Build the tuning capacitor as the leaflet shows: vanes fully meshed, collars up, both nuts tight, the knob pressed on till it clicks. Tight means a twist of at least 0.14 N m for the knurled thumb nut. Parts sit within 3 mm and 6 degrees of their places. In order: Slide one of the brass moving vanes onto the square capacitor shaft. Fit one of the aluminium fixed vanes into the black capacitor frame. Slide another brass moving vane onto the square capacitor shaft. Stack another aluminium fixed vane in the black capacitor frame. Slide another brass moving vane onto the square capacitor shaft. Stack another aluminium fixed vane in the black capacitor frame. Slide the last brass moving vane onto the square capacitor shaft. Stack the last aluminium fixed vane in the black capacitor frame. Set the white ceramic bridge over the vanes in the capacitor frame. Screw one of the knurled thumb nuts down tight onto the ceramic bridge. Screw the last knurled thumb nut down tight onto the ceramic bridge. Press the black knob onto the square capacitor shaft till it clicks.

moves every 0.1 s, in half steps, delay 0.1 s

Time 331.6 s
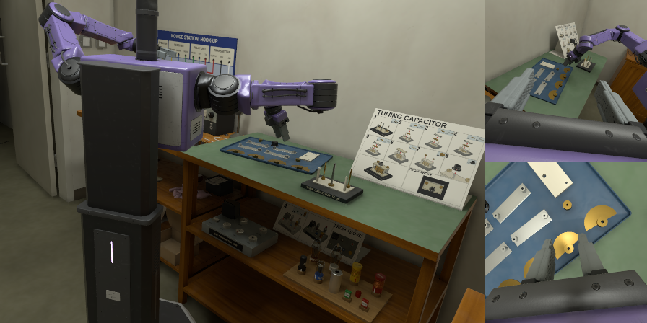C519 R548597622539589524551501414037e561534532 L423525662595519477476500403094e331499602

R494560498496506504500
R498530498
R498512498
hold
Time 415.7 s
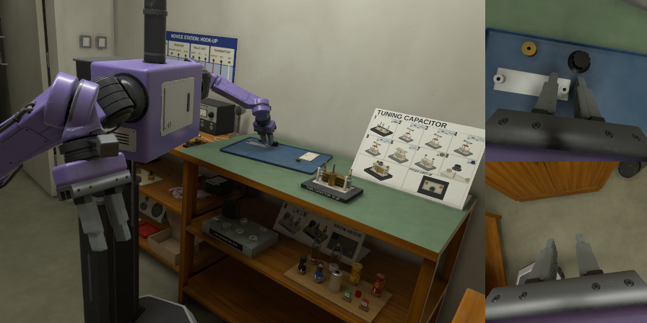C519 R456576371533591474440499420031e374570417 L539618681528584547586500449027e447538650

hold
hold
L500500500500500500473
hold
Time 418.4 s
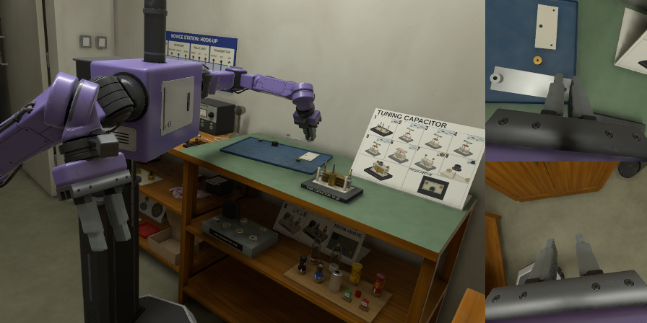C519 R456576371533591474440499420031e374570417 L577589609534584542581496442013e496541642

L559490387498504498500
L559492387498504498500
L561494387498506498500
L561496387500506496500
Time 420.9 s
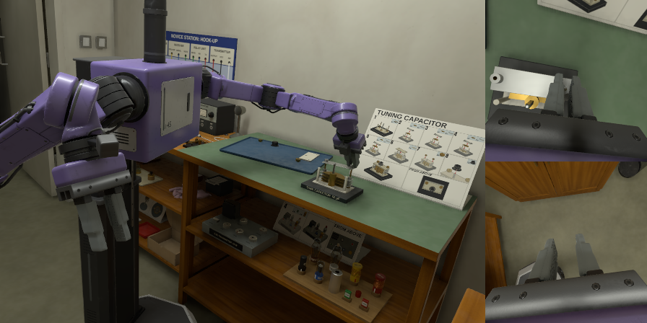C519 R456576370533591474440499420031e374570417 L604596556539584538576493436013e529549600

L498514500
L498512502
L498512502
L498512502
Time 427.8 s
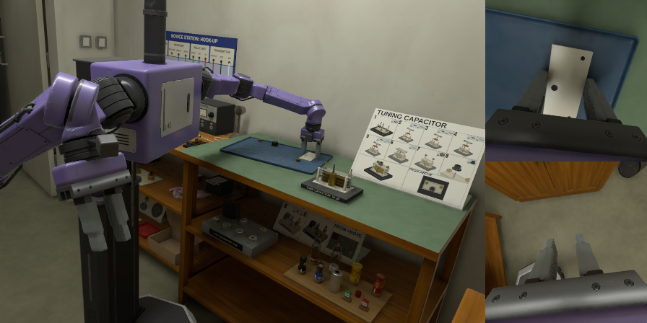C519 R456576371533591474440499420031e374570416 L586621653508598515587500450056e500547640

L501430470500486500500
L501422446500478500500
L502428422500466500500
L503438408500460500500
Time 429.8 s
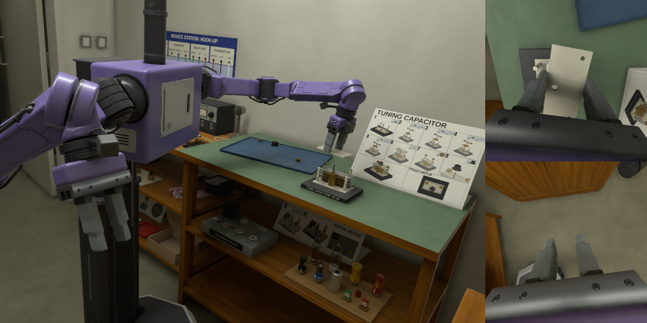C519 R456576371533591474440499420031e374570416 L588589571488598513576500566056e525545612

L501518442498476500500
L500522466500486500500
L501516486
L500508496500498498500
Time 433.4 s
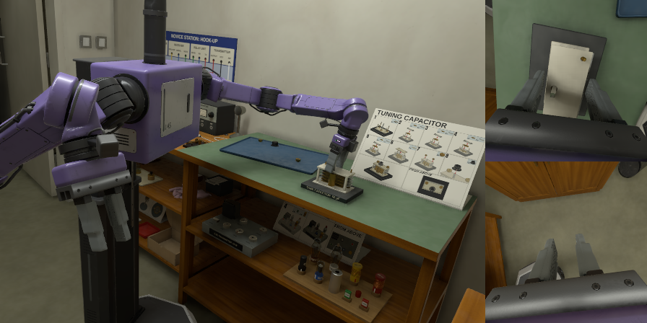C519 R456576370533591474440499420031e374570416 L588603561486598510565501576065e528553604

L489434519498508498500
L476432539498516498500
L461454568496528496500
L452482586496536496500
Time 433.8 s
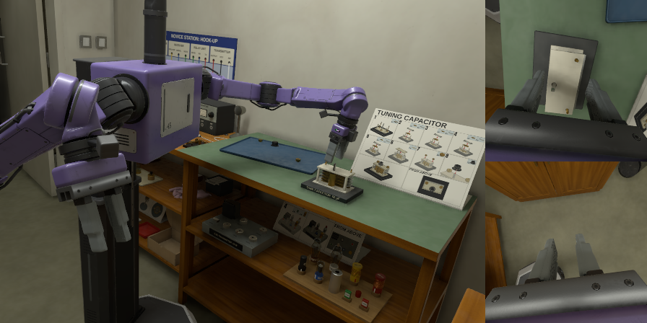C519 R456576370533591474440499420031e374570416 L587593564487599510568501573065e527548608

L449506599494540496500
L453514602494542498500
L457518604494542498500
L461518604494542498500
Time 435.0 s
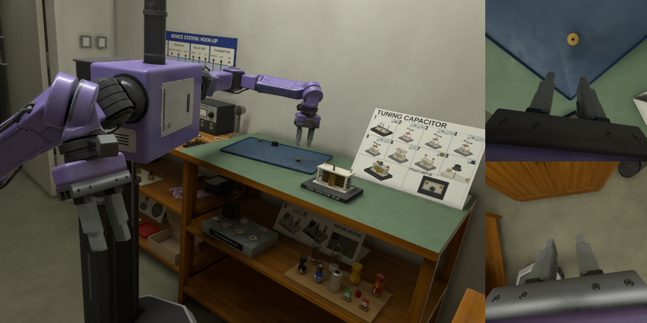C519 R456576371533591474440499420031e374570416 L569601621499600502600501503036e490541645

L498544548498518498500
L499538526
L500524508500504500500
hold
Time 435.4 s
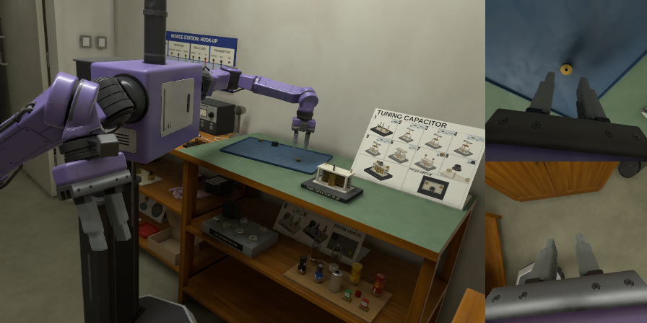C519 R456576371533591474440499420031e374570416 L569609632500600500599500489036e487541647

hold
hold
L500518498
L500536498500500498500
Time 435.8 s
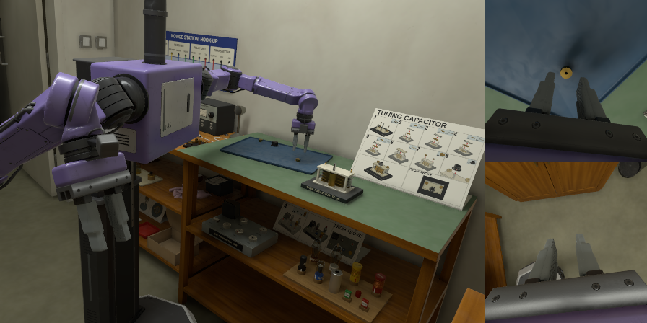C519 R456576371533591474440499420031e374570416 L569610632500600500599500489036e488541646

L500552500
L500552500
L500540500
L500526500
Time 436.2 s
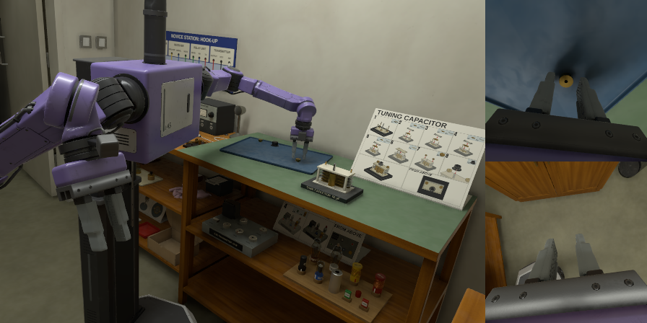C519 R456576371533591474440499420031e374570416 L569619632500600500599500489036e489542646

hold
hold
hold
L500500500500498500465
hold
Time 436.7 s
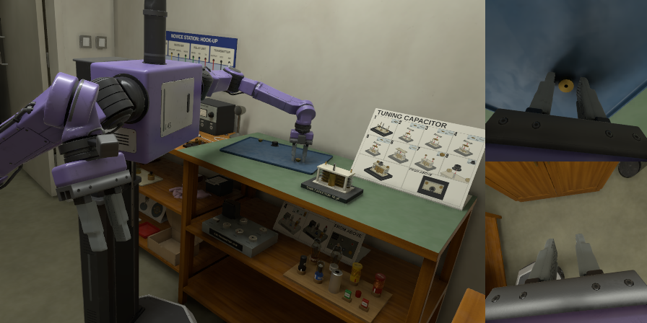C519 R456576370533591474440499420031e374570416 L569621632500600500599500489036e489543646

hold
hold
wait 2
L500476498
L502450492500502500500
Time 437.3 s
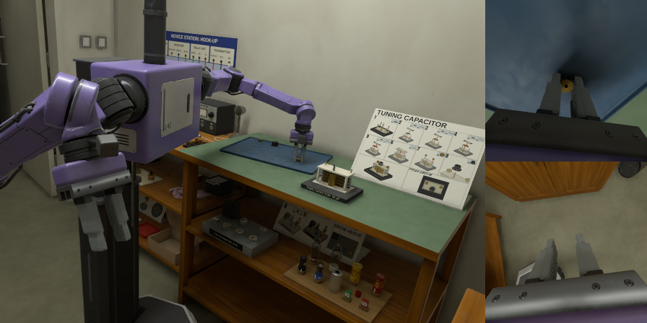C519 R456576371533591474440499420031e374570416 L569621632500600500599500490020e489543646

L507422470500504500500
L513410445500506500500
L520412419500508500500
L525424403500508500500
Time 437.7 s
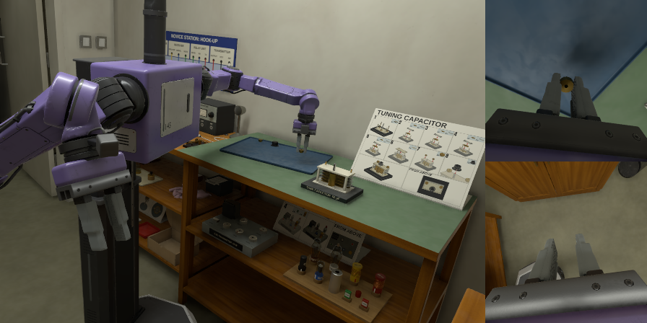C519 R456576371533591474440499420031e374570416 L570607625501600500599499487020e489542646

L527436391500510502500
L526442387500510502500
L528450382500512500500
L528460380500512500500
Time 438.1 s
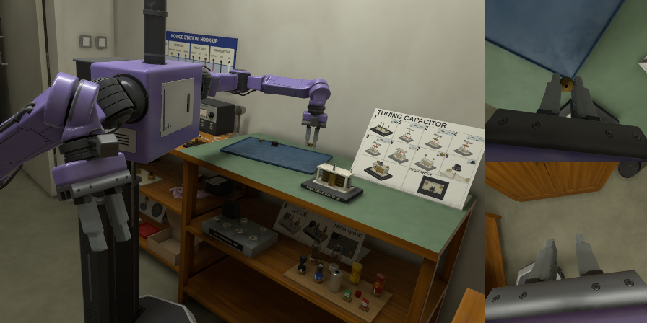C519 R456576371533591474440499420031e374570416 L575595605500600500598500481020e498543641

L530470378500512500500e569510445
L530482376500510500500
L528504382498510500500
L525520397498510498500
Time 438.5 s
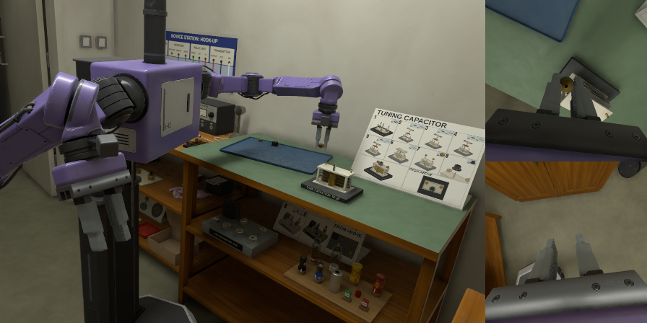C519 R456576371533591474440499420031e374570417 L581590582500600501596500474020e511544631

L517536431
L506540466
L502530490500500500500
hold
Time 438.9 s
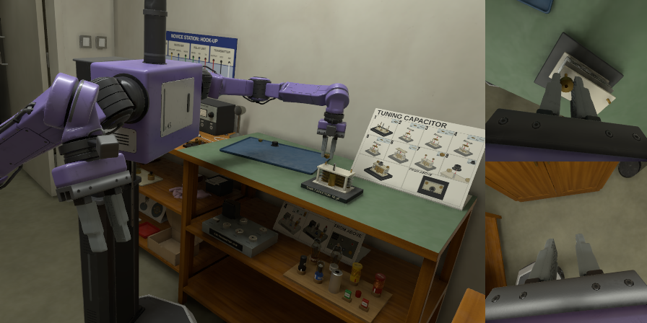C519 R456576370533591474440499420031e374570417 L583596570500600500595500470020e518547623

hold
hold
hold
L500502502
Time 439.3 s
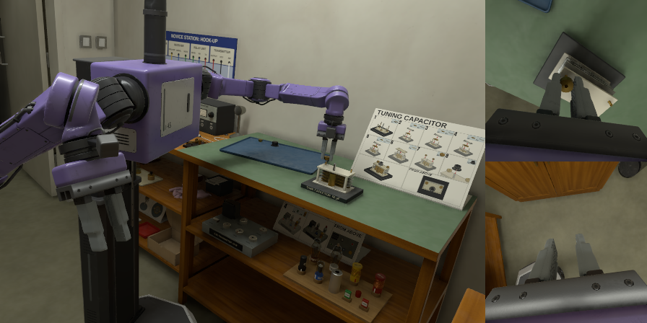C519 R456576370533591474440499420031e374570417 L583597570500600500595500470020e518547623

L500504504
L500508502500502500500
L500510502
L500512500
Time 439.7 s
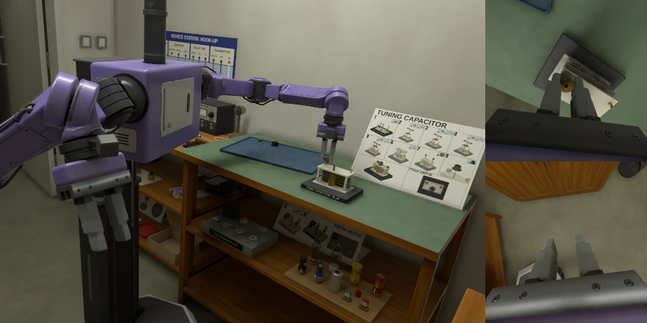C519 R456576371533591474440499420031e374570417 L583598570500600500595500470020e518547623

L500514500
L500514500
L500510500
hold
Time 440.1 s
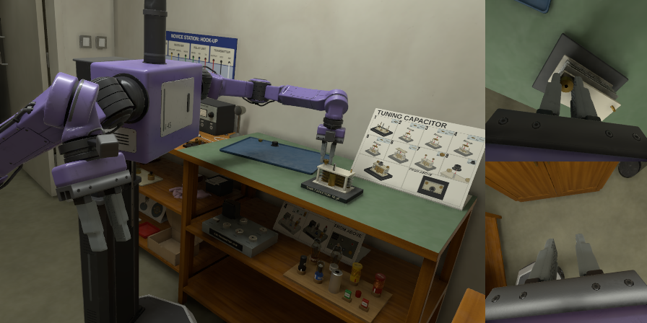C519 R456576370533591474440499420031e374570417 L583600570500600500595500469020e518548623

hold
L500500500500542500500
L500500500500584500500
L500500500500612500500
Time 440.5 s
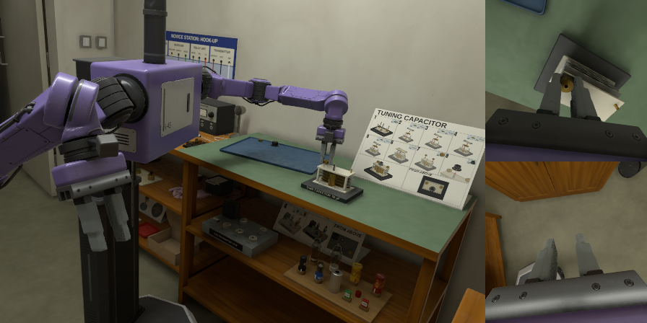C519 R456576370533591474440499420031e374570417 L583601570500600500590500456020e518548623

L500500500500616500500e498496502
L500500500500618500500
L500500500500618500500
L500500500500618500500
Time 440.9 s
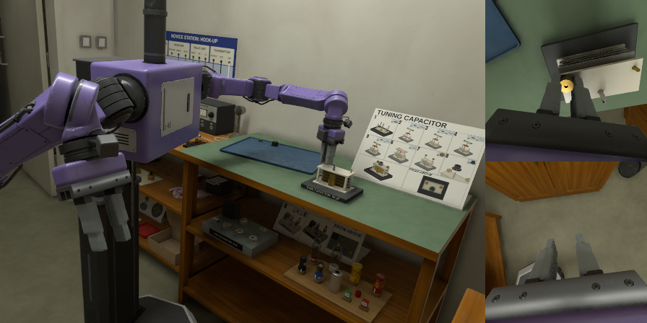C519 R456576370533591474440499420031e374570417 L583601570500600500535500406020e518547623

L500500500500618500500
L500500500500618500500
L500500500500620500500
L500500500500620500500
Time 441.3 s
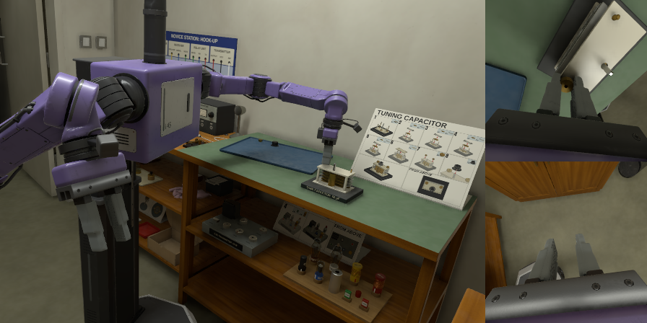C519 R456576370533591474440499420031e374570417 L583601570500600500461500408020e518544623

L500500500502618500500e500494500
L500500500502618500500
L500500500500618500500
L500500500500618500500
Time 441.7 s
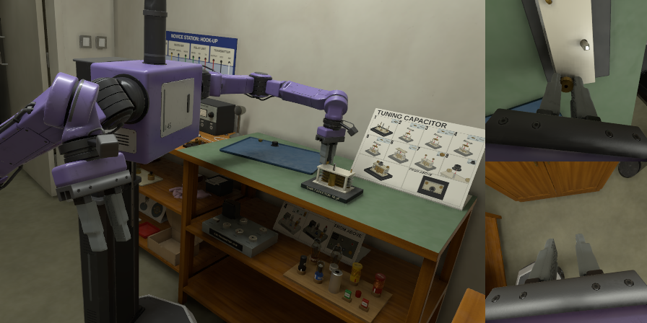C519 R456576370533591474440499420031e374571416 L583601570500600500408500461020e518542623

L500500500500618500500
L500500500500620500500
L500500500500620500500e502498500
L500500500500618500500
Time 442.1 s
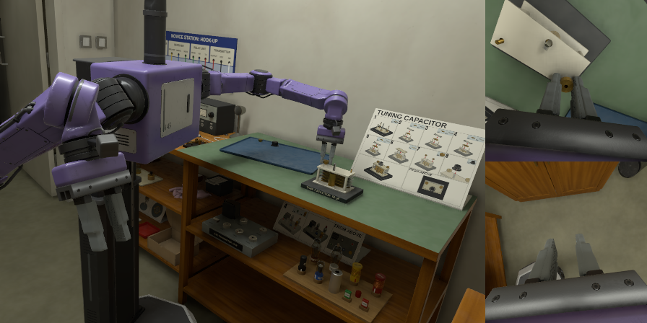C519 R456576370533591474440499420031e374571416 L583601570500600500407500536020e518540623

L500500500500618500500
L500502500500618500500
L500502500500612500512
L500502500500576500500
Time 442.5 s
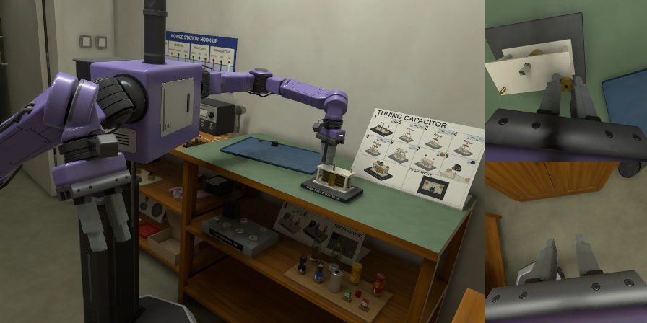C519 R456576371533591474440499420031e374570416 L583601570500600500457500590022e518539623

L500500500500536500500
hold
hold
hold
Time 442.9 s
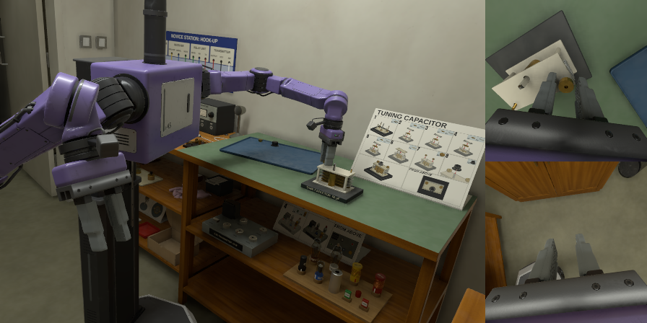C519 R456576370533591474440499420031e374570416 L583601570500600500480500598032e518538623

L500500502500456500500
L500500502500412500500
L500500500500382500500
L500500500500378498500e500514502
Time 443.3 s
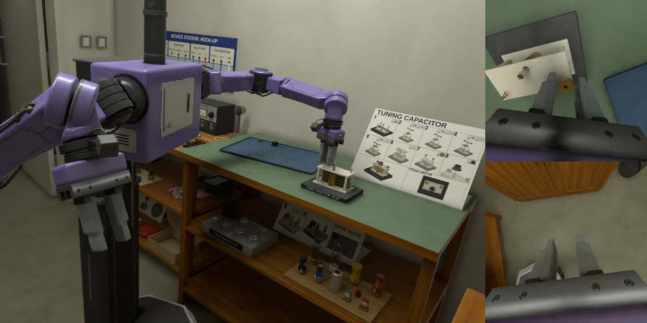C519 R456576370533591474440499420031e374570416 L583601570500600500448500586032e518538623

L500498500500378498500
L500500500500376500500
L500498500500376500500
L500500500500376500500
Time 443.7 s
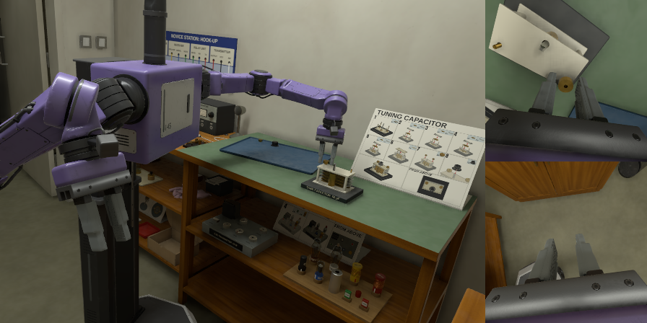C519 R456576370533591474440499420031e374571416 L583601570500600500403500523032e518540623

Re500500502 L500500500500378500500e498514502
L500500500498378500500
L500500500500376498500
L500500500500376500500
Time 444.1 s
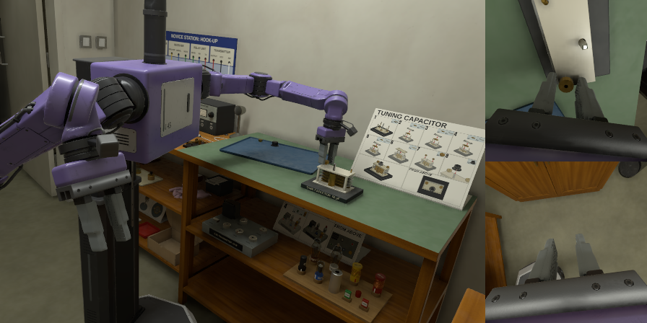C519 R456576370533591474440499420031e374571416 L583601570500600500415500447032e518542623

L500500500500376500500
L500500500500378500500
L500500500500378498500e496516502
L500500500500378498500
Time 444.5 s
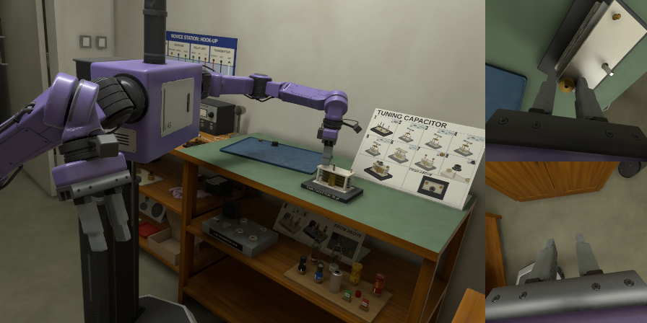C519 R456576370533591474440499420031e374571416 L583601570500600500479500402032e518544623

L498502500500376500500
L500500500498376500500
L500500500500376500500
L500500500500376500500
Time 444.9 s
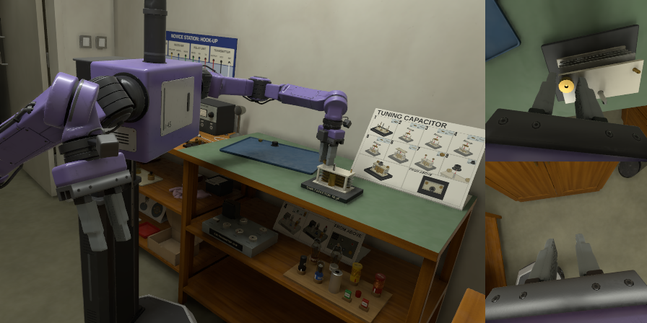C519 R456576371533591474440499420031e374570417 L583601570501600500555500417032e518546623

L500500500500378500500e500518498
L500500500500378500500
L500500500500378500500
L500498500500376500500
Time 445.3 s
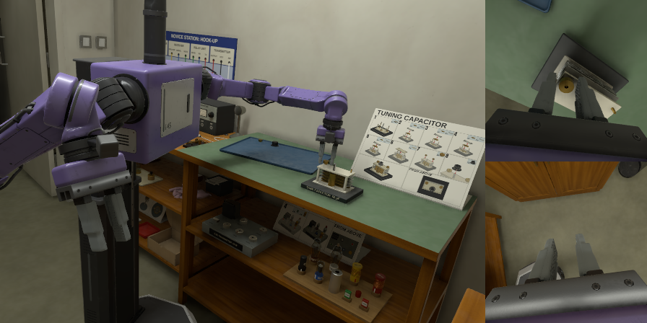C519 R456576370533591474440499420031e374571416 L583601570500600500598500480032e518549623

L500500500498376500500
L500500500498376500500
L500502500500378500500
L500500500500384500500e498522496
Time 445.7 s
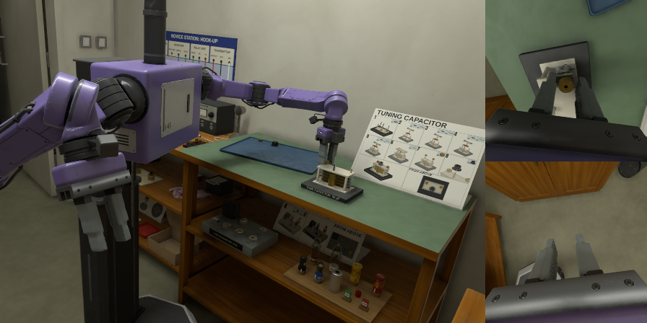C519 R456576370533591474440499420031e374571416 L583601570500600500582500557032e518551623

L500500500500422500500
L498500500500462500500
hold
L500500500500498500469
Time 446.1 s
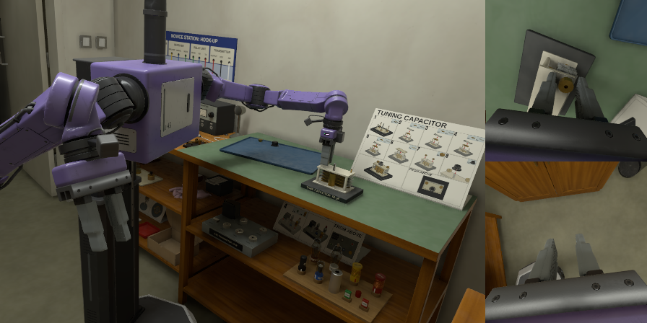C519 R456576370533591474440499420031e374571416 L583601570500600500549500587032e518554622

hold
hold
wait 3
L500500500500544500500
L500500500500588500500
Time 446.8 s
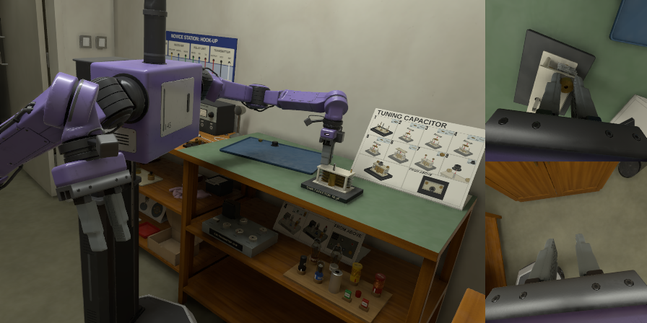C519 R456576371533591474440499420031e374571416 L583601570500600500549500587020e518554622

L500500500500618500500
L500500500500622500500
L500500500500622500500
L500500500502622500500
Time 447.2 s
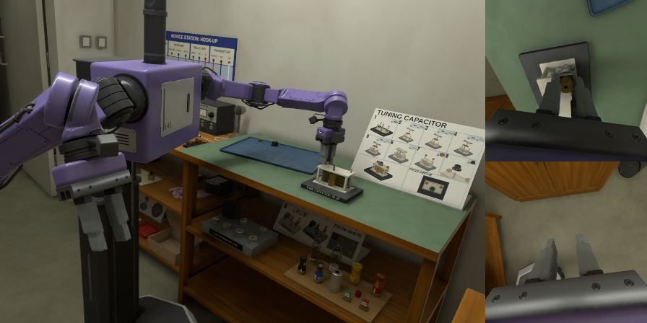C519 R456576371533591474440499420031e374571416 L583601570500600500591500540020e518551623

L500500500502622500500
L500500500502622500500
L500500500500622500500e500490502
L500500500500622500500
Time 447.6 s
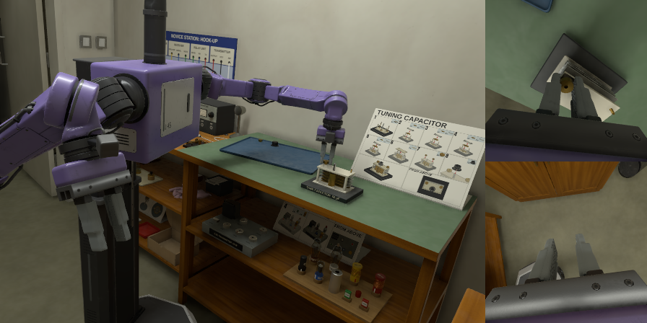C519 R456576371533591474440499420031e374571416 L583601570501600500593499464020e518548623

L500500500500622500500
L500500500502622500500
L498500500502622500500
L498500500502622500500e500496500
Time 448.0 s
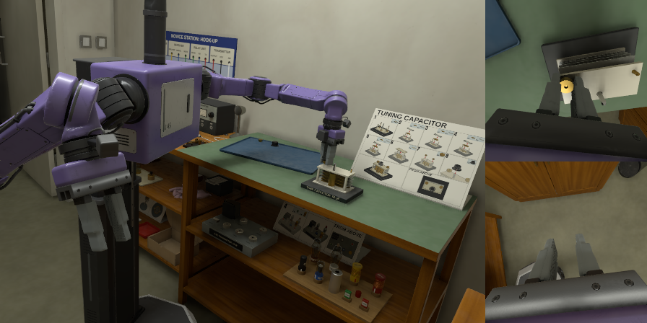C519 R456576370533591474440499420031e374571416 L584601570501600500540500408020e518546623

L498500500502622500500
L498500500502622500500
L498500500502622500500
L498500500502622500500
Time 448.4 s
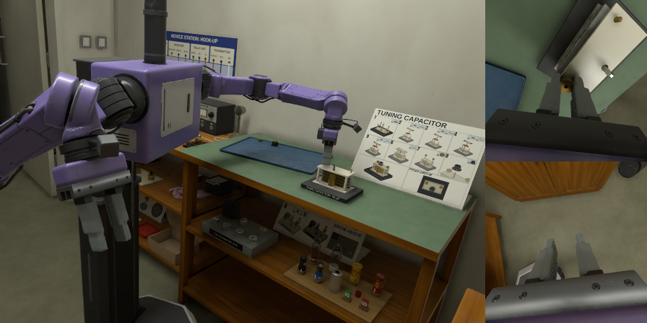C519 R456576370533591474440499420031e374571416 L584601570501600500463500407020e518544623

L500500500502622500500
L500500502502622500500
L500500502502622500500
L500500502500622500500e500494502
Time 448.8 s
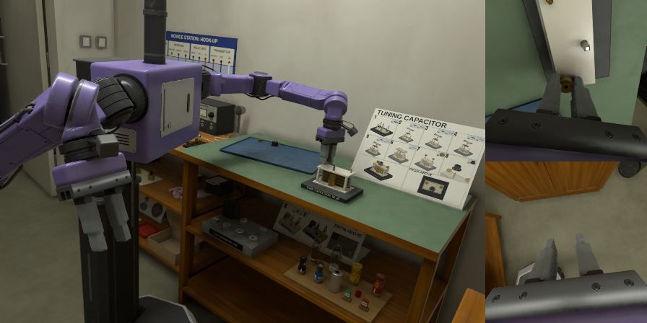C519 R456576370533591474440499420031e374571416 L583601570501600500408501460020e518542623

L500500502500622500500
L500502502502622500500
L500502502502622500500
L500502502502622500500
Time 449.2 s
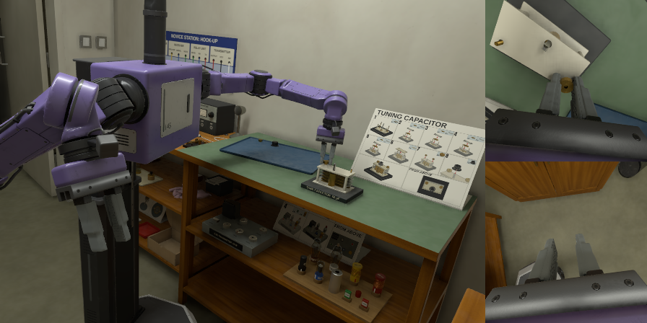C519 R456576370533591474440499420031e374571416 L583601570501600500407501537020e518540623

L500502502502622502500e502496498
L500502502502614502511
L500502502502578500500
L500500500500536500500
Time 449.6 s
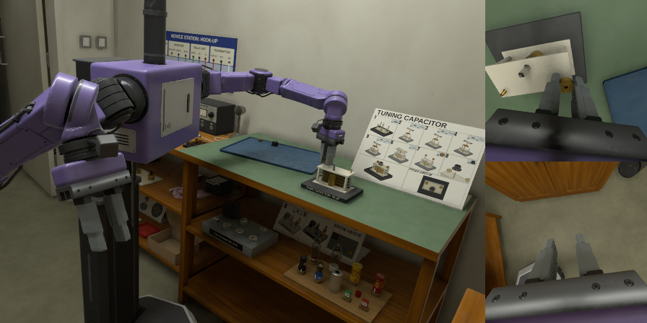C519 R456576370533591474440499420031e374571416 L583601570500600500459500591031e518539623

hold
hold
L500500500500500500500
hold
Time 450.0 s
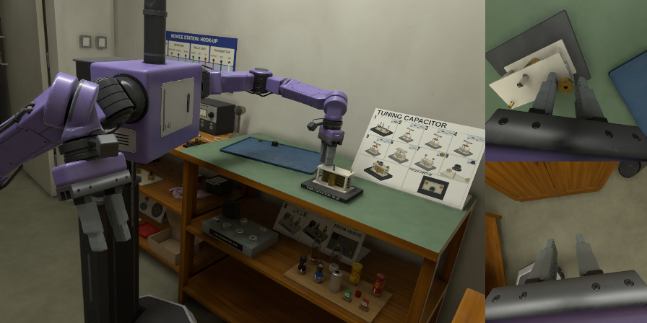C519 R456576370533591474440499420031e374571416 L583601570501600500475500597031e518538623

hold
L500500500500456500500
L500498500500412500500
L500498500500384500500
L500500500500380500500
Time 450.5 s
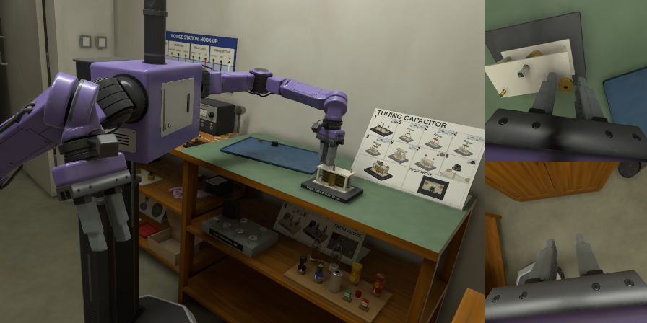C519 R456576370533591474440499420031e374571416 L583601570500600500443500583031e518539623

L500500500500378500500e500514502
L500500500500378500500
L500500500498378500500
L500500500498378500500
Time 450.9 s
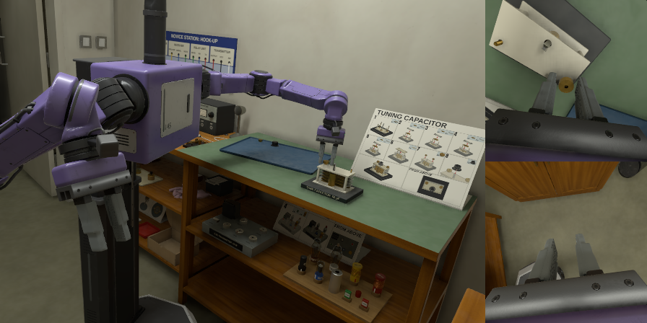C519 R456576370533591474440499420031e374571416 L583601570500600501402500519031e518541623

L500500500500378498500
L498500500500378500500
L500500500500378500500e498514500
L500500500500378500500
